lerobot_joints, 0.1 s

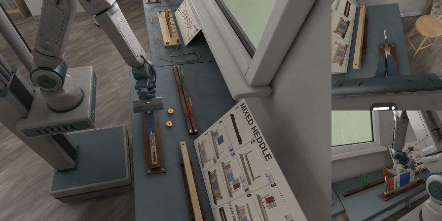R joints 2 26 -16 130 -75 41 -37, 419 -262 137, -3 -73 -68, -100 4 0, 3. Torso joints 430. Camera 409 -678 790, 10 60 -79, 98 -18 -1
{"j1.pos": 1.5, "j2.pos": 25.7, "j3.pos": -15.7, "j4.pos": 129.7, "j5.pos": -74.6, "j6.pos": 40.6, "j7.pos": -37.4, "grip.pos": 3, "t1.pos": 429.6}

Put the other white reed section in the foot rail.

{"j1.pos": 1.6, "j2.pos": 25.7, "j3.pos": -15.7, "j4.pos": 129.6, "j5.pos": -74.5, "j6.pos": 40.3, "j7.pos": -37.5, "grip.pos": 0, "t1.pos": 429.6}
